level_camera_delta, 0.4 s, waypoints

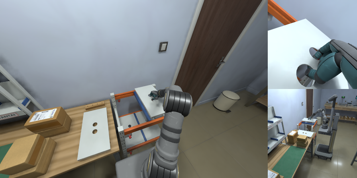R 162 581 581, -21 98 5, -34 -12 93, 0, tips 15 34 91, 16 42 92, 5 37 54. Base. Camera 711, 0 63 78, 100 0 0

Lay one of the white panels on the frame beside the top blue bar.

R508514503499500502501t503517487i504485487m500501500 B500500500
